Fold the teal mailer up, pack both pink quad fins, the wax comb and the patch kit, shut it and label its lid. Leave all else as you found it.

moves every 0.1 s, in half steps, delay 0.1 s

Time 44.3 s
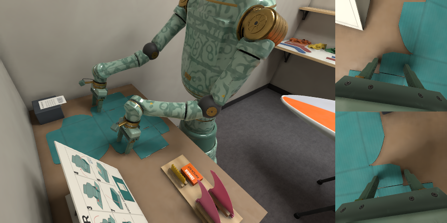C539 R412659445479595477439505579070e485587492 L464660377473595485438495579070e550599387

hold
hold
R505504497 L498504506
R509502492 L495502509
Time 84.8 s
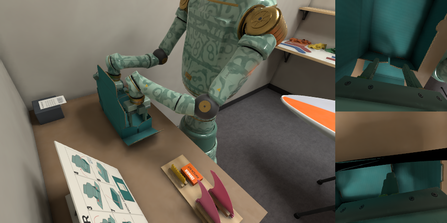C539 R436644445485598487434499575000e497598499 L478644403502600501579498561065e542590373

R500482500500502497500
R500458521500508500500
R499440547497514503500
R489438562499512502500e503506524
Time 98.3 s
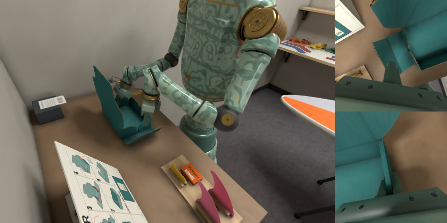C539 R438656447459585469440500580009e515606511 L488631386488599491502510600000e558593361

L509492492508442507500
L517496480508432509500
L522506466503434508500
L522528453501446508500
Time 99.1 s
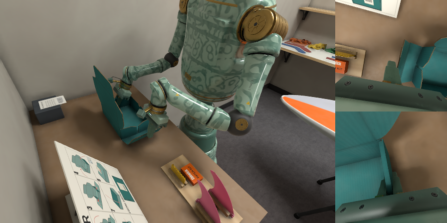C539 R438656447458585469440500580009e515606511 L494638376483598488439499580000e570596361

L472486539532500525500
L472476539522500517500
L472478539
L472482539
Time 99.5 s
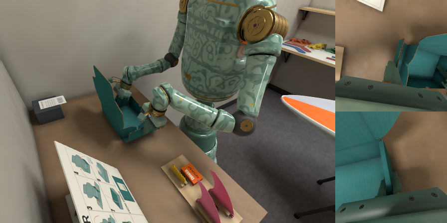C539 R438656447459585469440500580009e515606511 L487637384468595507441475576000e573596361

L473486537
L477490533
L481492528
L487496518
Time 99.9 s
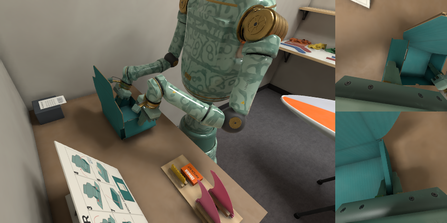C539 R438656447459585469440500580009e515606511 L481634392468594507441474576000e564598367

L495498509
L499500502
hold
hold
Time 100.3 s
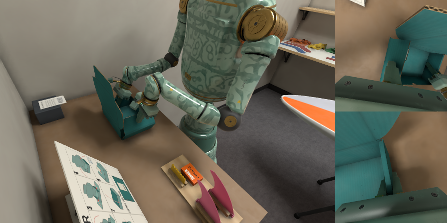C539 R438656447459585469440500580009e515606511 L480634394468594507441474576000e563598368

hold
hold
L503500500
L504500501
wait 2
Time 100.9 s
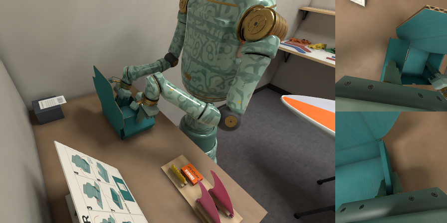C539 R438656447459585469440500580009e515606511 L480634394468594507441474576000e564598368

hold
L491508511505502504540
L485516521511502509540
L483524522516500512540
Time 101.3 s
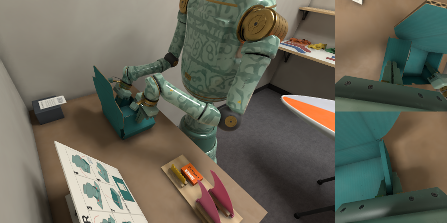C539 R438656447459585469440500580009e515606511 L478636396465593511442469576033e564598369

L483528522519500514527
L487534521511500509500
L488536516497498503500
L494536510482496500500
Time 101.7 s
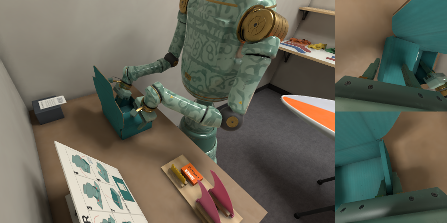C539 R438656447459586469440500580009e515605511 L475642400459589518444460573060e567600370

L499530502473494498500
L501522498473496498500
L500516497477498499500
L500514497480498499500
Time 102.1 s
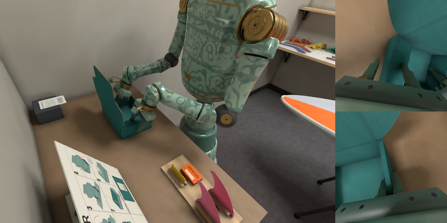C539 R438656447459586469440500580009e515605511 L474648401459591501442473577060e565602376

L500516497479496497500
L501522496471496496500
L501528493466498497500
L500530494470498498500
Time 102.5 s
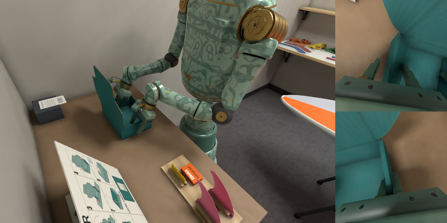C539 R438656447459586469440500580009e515606511 L474652400461590483440489579061e562603381

L500530497479498500500
L501518498489500501500
hold
hold
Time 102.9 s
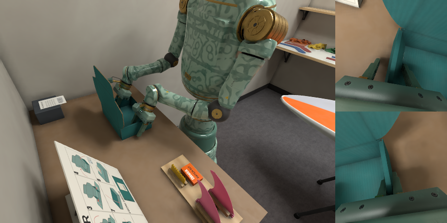C539 R438656447459586469440500580009e515606511 L474657399461587471439500579061e560603385

hold
L501500498500500500460
L501500498500500500460
L501500498498500499460
L504502493497500497481
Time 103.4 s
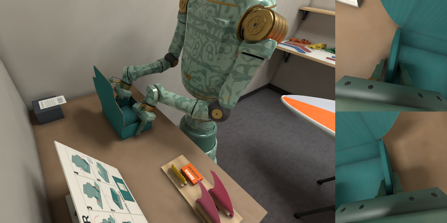C539 R438656446459586468440501580009e515606511 L474656400460587472440498580027e560603385

hold
hold
hold
hold
